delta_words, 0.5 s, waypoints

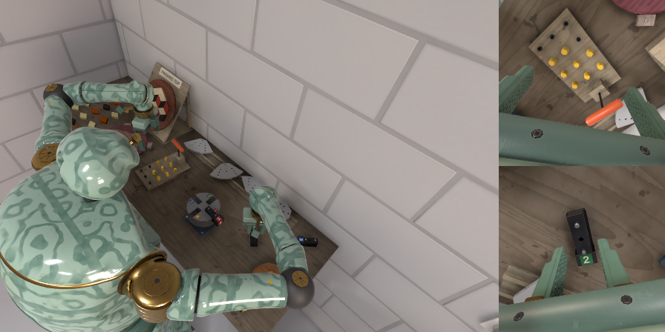R 120 929 503, 0 100 1, -100 0 -1, 38. L -314 800 816, -1 100 0, 23 0 97, 110. Base. Camera 992, 8 75 66, 99 -10 0

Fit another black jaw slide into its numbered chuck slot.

R down 32 near 1 ccw 1 L right 0 B500500500
